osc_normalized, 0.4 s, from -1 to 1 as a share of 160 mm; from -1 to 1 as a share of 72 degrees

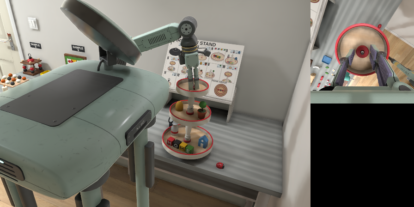R 547 -156 362, 8 -14 -99, -86 -51 0, 42. Base. Camera -427 -422 816, 79 36 -49, 42 -91 1

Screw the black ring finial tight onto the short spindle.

[-0.005, 0.004, 0.051, 0.000, 0.000, 0.000, 0.29, 0.000, 0.000, 0.000]
